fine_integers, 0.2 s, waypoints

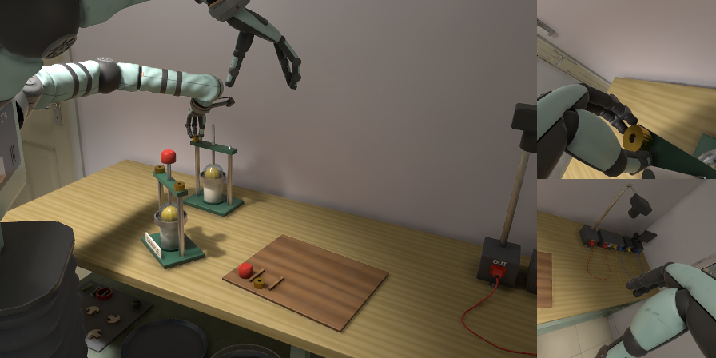R 507 -107 559, 0 0 -100, 100 0 0, 81, tips 13 -10 103, 18 89 104, 3 90 105. L 439 639 224, 0 0 -100, 44 -90 0, 31, tips 13 -17 105, 20 -61 105, 5 -61 105. Base. Camera 368 -883 723, 18 90 -39, 98 -18 4
50739,-10747,55902,22189,22182,10,8060,1261,-1034,10330,1784,8898,10428,339,8962,10528,43906,63900,22401,30556,7107,-15,3051,1257,-1749,10467,2007,-6050,10543,502,-6071,10506,0,0,0

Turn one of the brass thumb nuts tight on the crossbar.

50840,-10818,55862,22232,22218,-12,8060,1258,-1031,10331,1784,8895,10429,337,8960,10529,44116,63970,22294,30559,7095,-40,2998,1242,-1772,10465,2004,-6018,10540,498,-5904,10505,-11,-4,4
